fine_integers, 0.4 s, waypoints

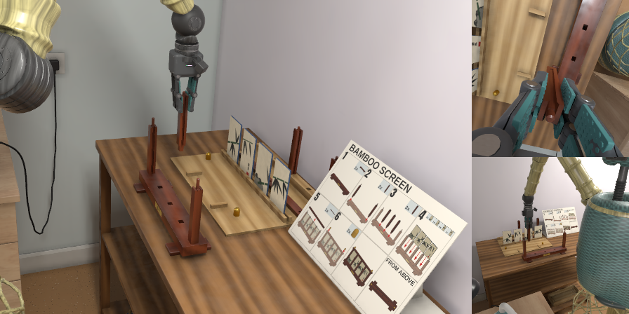R 592 -409 280, 1 0 -100, -58 81 -1, 19. Base. Camera -861 -829 849, 89 16 -43, 22 -97 10
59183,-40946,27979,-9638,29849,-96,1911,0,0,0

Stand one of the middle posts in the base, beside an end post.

52931,-37833,24841,-9617,29906,27,37,-2,0,0
